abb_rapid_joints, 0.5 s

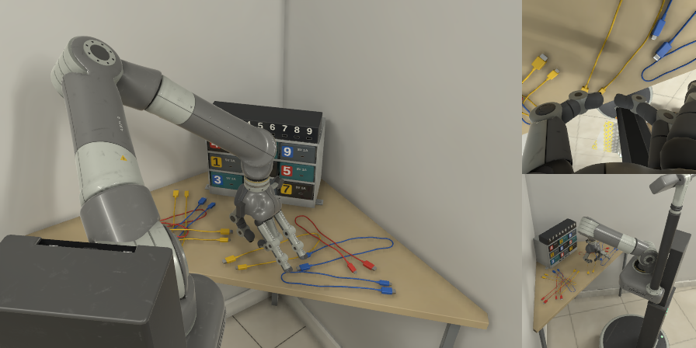R joints -35 62 -60 119 54 64 38, 490 -113 76, -6 1 -100, -56 -83 2, 16, tips 0 -21 158, 30 124 157, 0 18 160, -30 125 157. Torso joints 813. Base. Camera -419 -239 955, 80 10 -59, 12 -99 -1
MoveAbsJ [-34.9,61.9,-60.4,118.6,54.1,63.8,37.9], vmax, fine, tool0;
g_MoveTo 15.6;
Set_thumb [0.0,-20.8,158.0];
Set_index [30.3,124.4,157.1];
Set_middle [0.0,18.1,160.1];
Set_ring [-30.3,125.0,156.7];
Set_torso [812.8];
Set_base [0.0,0.0,0.0];

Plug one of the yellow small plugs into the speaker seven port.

MoveAbsJ [-38.3,66.9,-64.2,121.9,60.8,70.8,65.3], vmax, fine, tool0;
g_MoveTo 15.9;
Set_thumb [0.0,-20.4,158.0];
Set_index [30.3,124.7,156.8];
Set_middle [0.0,18.2,160.4];
Set_ring [-30.3,125.0,157.3];
Set_torso [813.8];
Set_base [0.1,0.0,0.0];
